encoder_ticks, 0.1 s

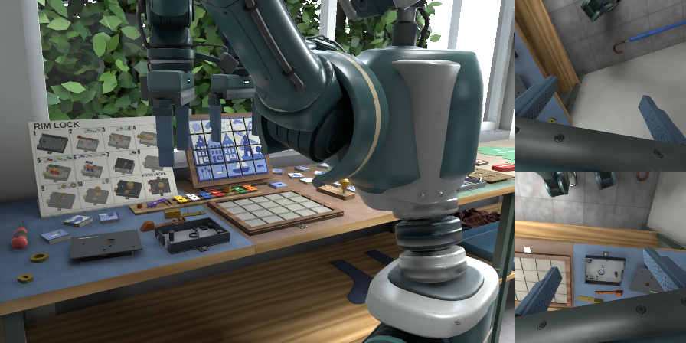R joints 106 5 -81 96 -73 98 -86, 348 63 309, 0 0 -100, 0 100 0, 110. L joints 18 128 4 137 133 -79 78, 253 300 319, -1 -1 -100, -64 76 0, 110. Torso joints 406. Base. Camera -268 701 452, 64 -73 -25, -75 -66 2
3255,2101,1125,3140,1219,3164,1068,110,2251,3506,2092,3607,3561,1145,2935,110,406,0,0,2048

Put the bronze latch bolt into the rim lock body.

3255,2104,1126,3145,1220,3163,1070,110,2251,3508,2096,3609,3564,1145,2937,110,406,20,15,2095
